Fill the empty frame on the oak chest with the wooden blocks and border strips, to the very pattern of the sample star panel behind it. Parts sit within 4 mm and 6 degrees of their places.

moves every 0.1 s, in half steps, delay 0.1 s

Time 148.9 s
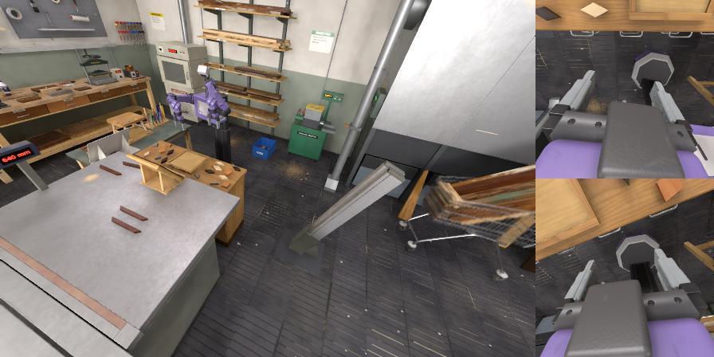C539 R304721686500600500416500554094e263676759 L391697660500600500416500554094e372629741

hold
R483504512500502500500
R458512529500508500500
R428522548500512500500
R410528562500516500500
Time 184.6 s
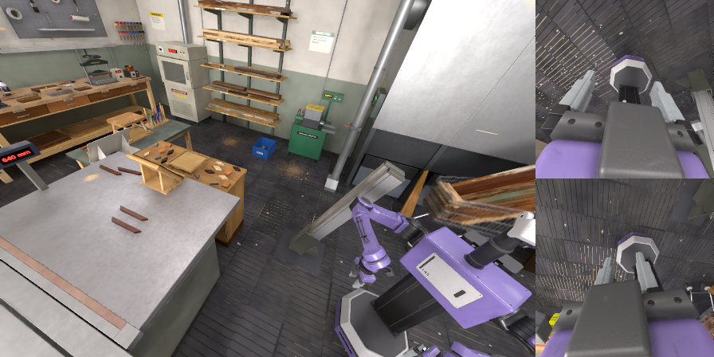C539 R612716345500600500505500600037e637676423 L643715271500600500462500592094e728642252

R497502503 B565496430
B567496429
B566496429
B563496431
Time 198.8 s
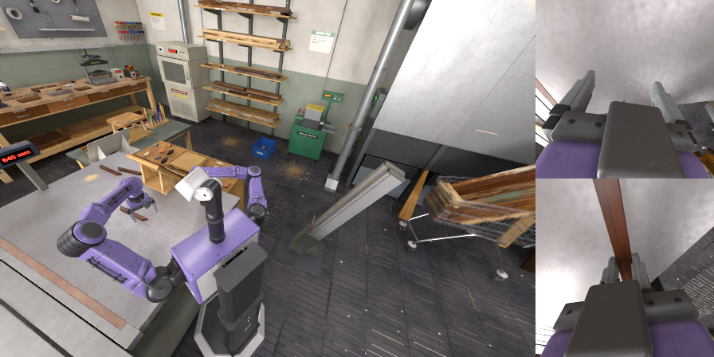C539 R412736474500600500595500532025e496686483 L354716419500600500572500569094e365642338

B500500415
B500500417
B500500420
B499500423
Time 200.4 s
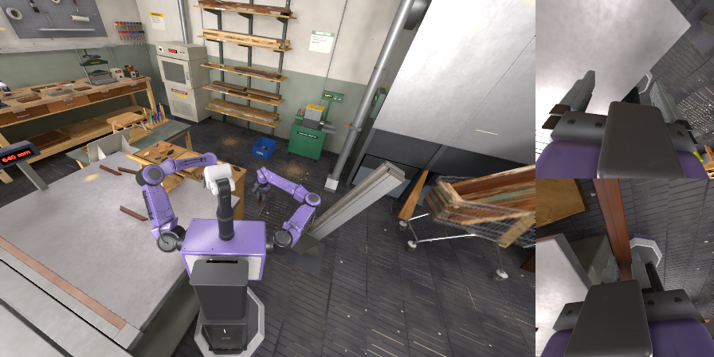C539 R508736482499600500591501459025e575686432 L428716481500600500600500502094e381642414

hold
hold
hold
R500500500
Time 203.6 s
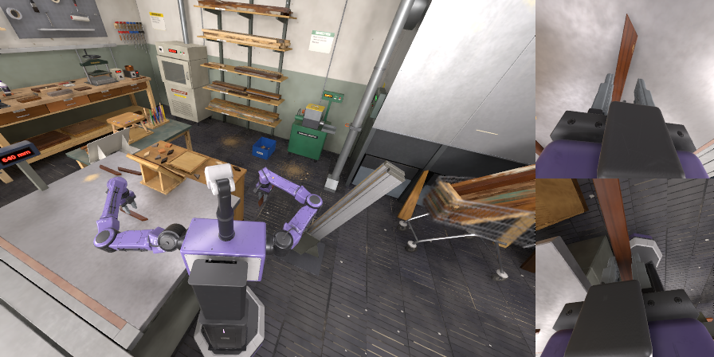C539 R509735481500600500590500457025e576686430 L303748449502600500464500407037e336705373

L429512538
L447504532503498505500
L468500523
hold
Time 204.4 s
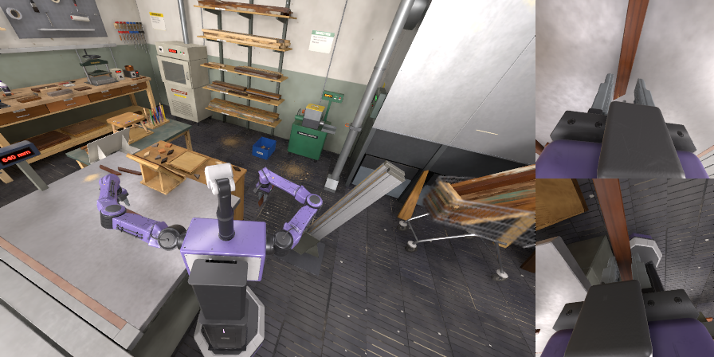C539 R509736481500600500590500457025e576686430 L288751456500600500462500408037e338686390

L500510502
L499520504
L499530504
L500532502
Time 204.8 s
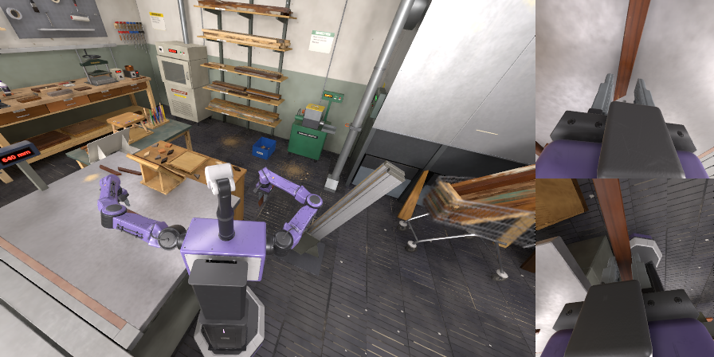C539 R510736481500600500590500457025e576686430 L288753457500600500462500408037e338686390

L500530502501500502500
L500526500
L500520500
L500512500
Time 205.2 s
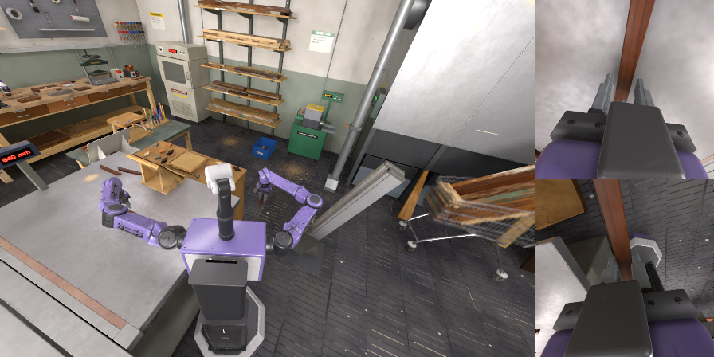C539 R510736481500600500590500457025e576686430 L288759457499600500462500408037e338687391

hold
L500502500
hold
hold
L500500500500500500477
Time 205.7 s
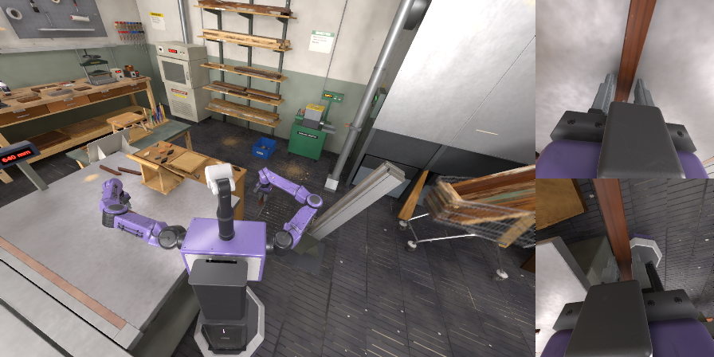C539 R510736481500600500590500457025e576686430 L288760457499600500462500408037e338687391

hold
hold
hold
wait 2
R500464500 L500484500
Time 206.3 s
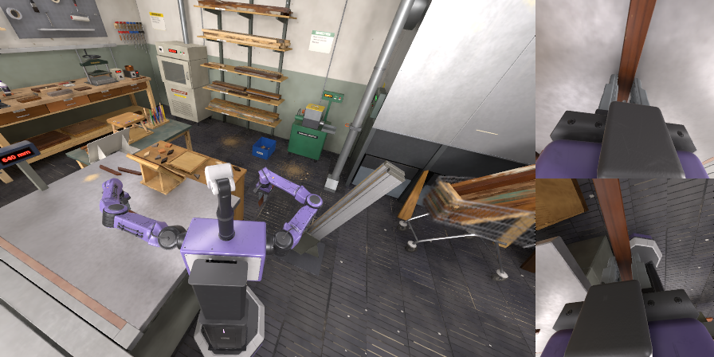C539 R510736481500600500590500457025e576686430 L288760457499600500462500408024e338687391

R500430500 L506470499500498498500
R500406500 L535462498500486498500
R500408500 L572466499500470498500
R500424500 L607468502500458500500
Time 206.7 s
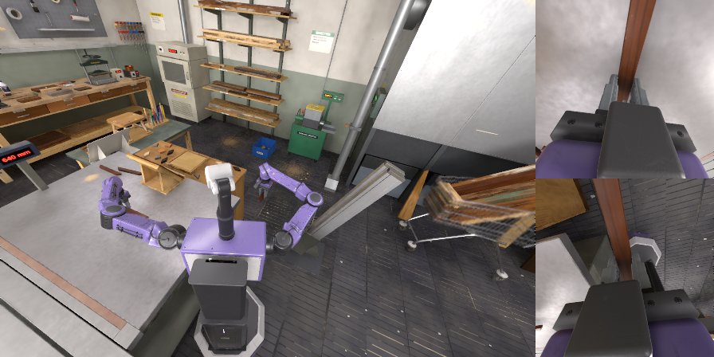C539 R510725481500600500590500457025e576681430 L291756457500600500466500406024e338687389

R500444500 L627466504500450500500
R502468500 L634464506500446500500
L635464504498444500500
L635464502498444500500
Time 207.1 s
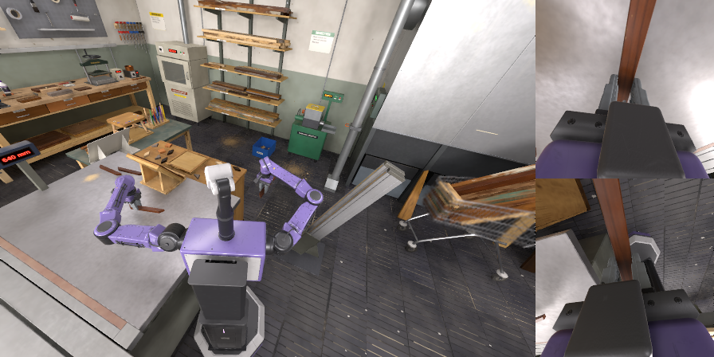C539 R509716481500600500591500458025e574676429 L312750458499600501494501400024e336699378

L636464501499444498500
L636466501500444498500
L636466501500442498500
L638466501499442498500
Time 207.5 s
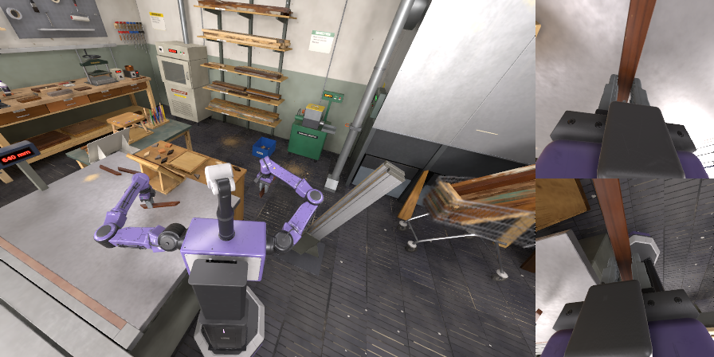C539 R510716481500600500590500457025e574675429 L334744459498600501527501404024e336702375

L638466501499444496500
R500500500 L640466501499444496500
L640468501499444498500
L638468501499444498500
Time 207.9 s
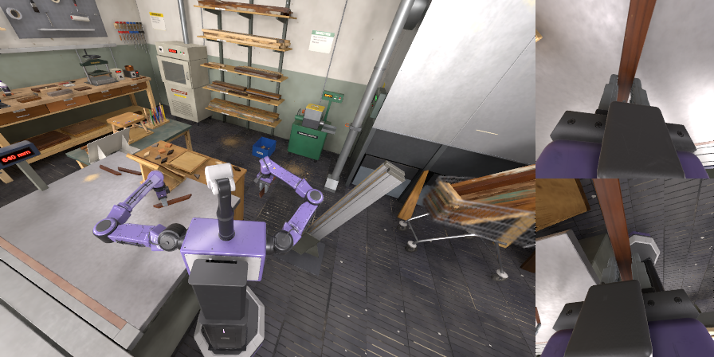C539 R510716481500600500590500457025e574675429 L357738459499600501557501418024e336697378

L638468501500444498500
L638466501500444498500
L640466501501442496500e530410561
L638466501499442496500e540406563
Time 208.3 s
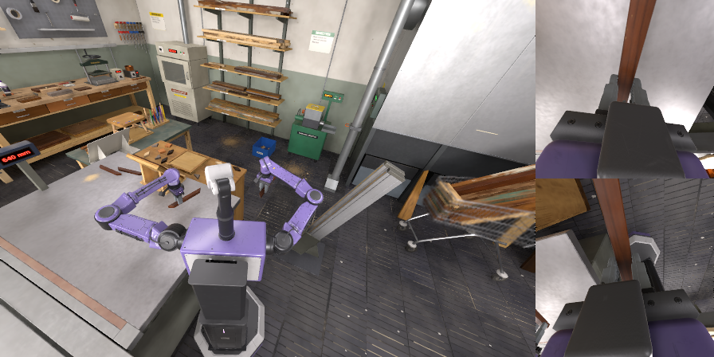C539 R509716481500600500590500457025e574675429 L380732460498600501580502440024e338683386

L640468501499444496500e552404566
L637468503500444498500e562402567
L639466503500444498500e574404566
L638466507500444498500e585408564
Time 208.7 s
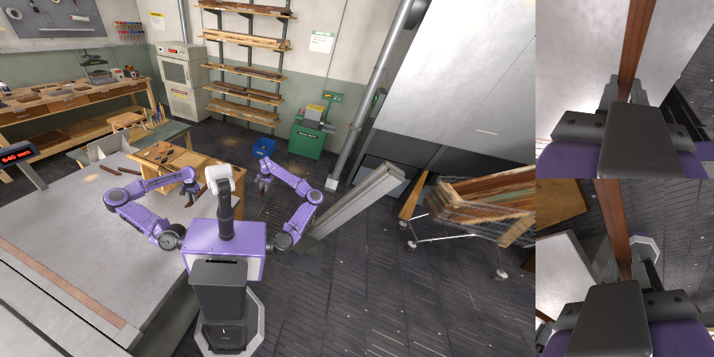C539 R509716481500600500590500457025e574675429 L402727461498600501595502470024e346667397

L634466517499446496500e594416562
L615464543499460496500e595434565
L590466568500476498500e591458566
L560470583500490498500
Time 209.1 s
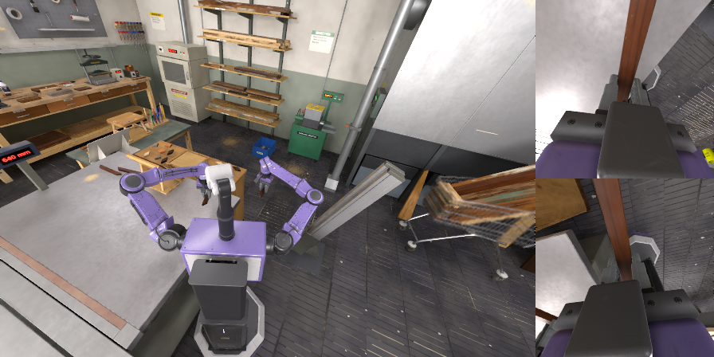C539 R510716481500600500590500457025e574675429 L423721465499600500600501497024e361652408

L537476583500496498500
L522482569
L514486551
L509492531
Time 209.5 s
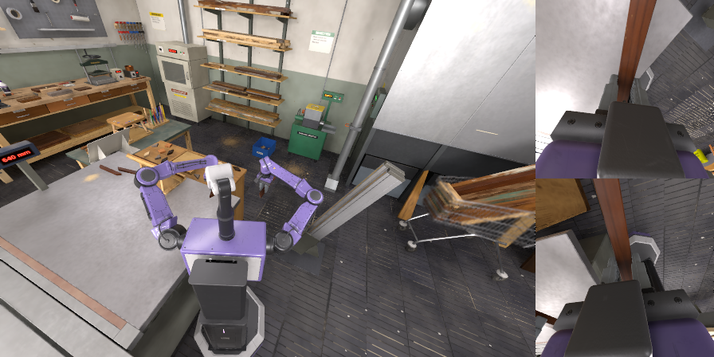C539 R510716481500600500590500457025e574675429 L429717478499600500600501500024e372649417

hold
hold
hold
hold
B500500499
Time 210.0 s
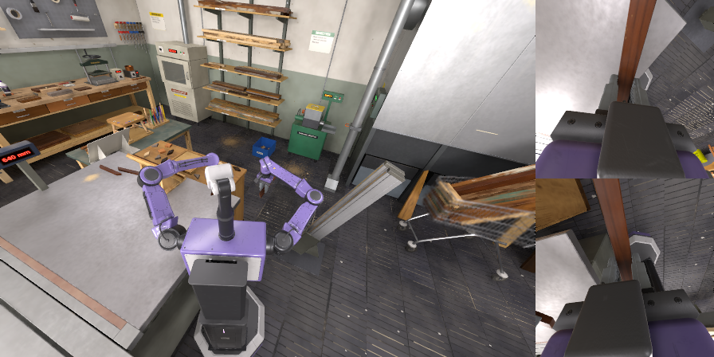C539 R510716481500600500591500457025e574675429 L430716481500600500600500500024e375649419

B500500495
B500500486
B500500475
B501500464
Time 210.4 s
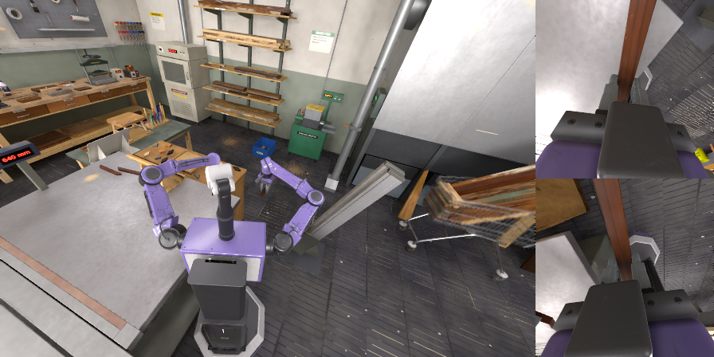C539 R512716480500600500589500455025e575675428 L433716482500600500600500498024e376649421

R504500499 L504498499 B501500455
R504500499 B501500447
B501500439
L502498499 B501500433
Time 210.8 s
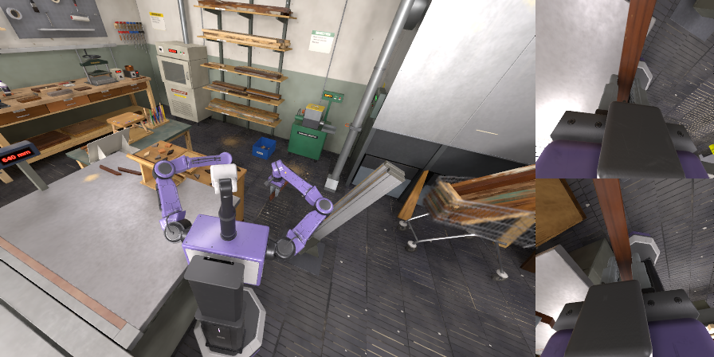C539 R530716474500600500582500443025e584675414 L452716486500600500599500484024e385649432

B501500427
R502498499 B501500423
B501500420
B501500419
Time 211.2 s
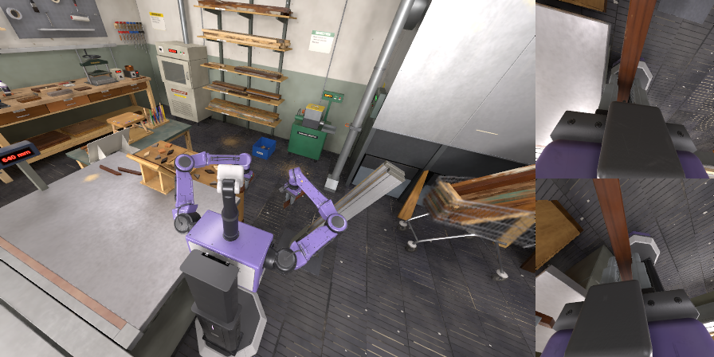C539 R554716458500600500568500427025e594675389 L481716488500600500593500463024e403649449

B501500418
R499498498 B501500419
L500500500 B501500422
B502500426
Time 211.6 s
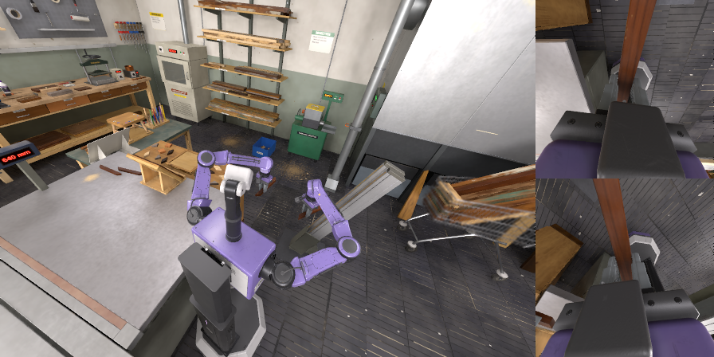C539 R577716435500600500548500412025e598675359 L512716481500600500581500442024e428649463

B502500431
B501500437
B500500445
L496498499 B500500453
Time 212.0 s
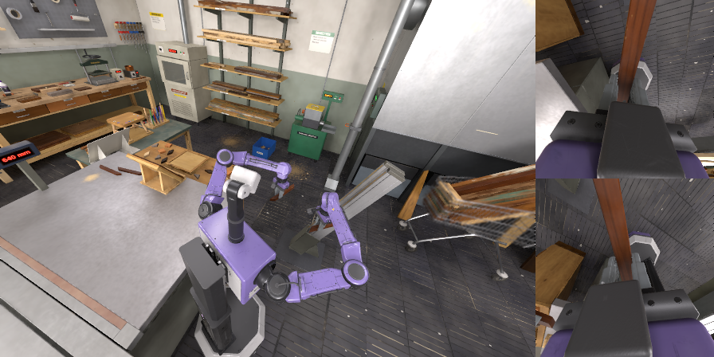C539 R590716413500600500530501405025e596675333 L537716471499600500568501427024e451649470

R498498501 B501500462
B501500471
R499500504 L497500503 B500500482
B500500492
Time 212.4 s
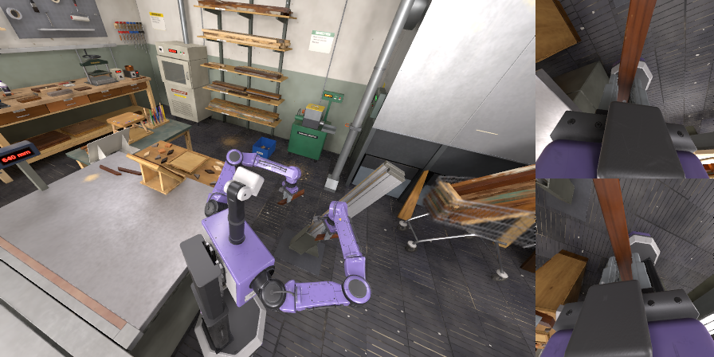C539 R596716400500600501520501402025e592675318 L548716464500600501560501420024e465649472

R495498503 B503500496
B509500491
R501500502 L501500502 B516500483
B524499474
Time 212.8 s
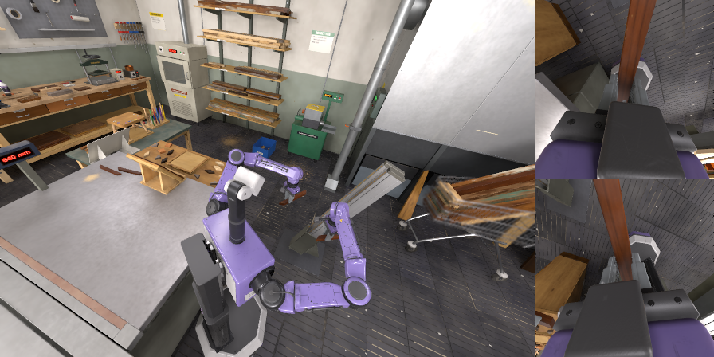C539 R597715399500600500517500402025e592675316 L551716463500600500558500418024e468649473

R509504498 L508502500 B530499467
B537499460
B542498455
B548498447
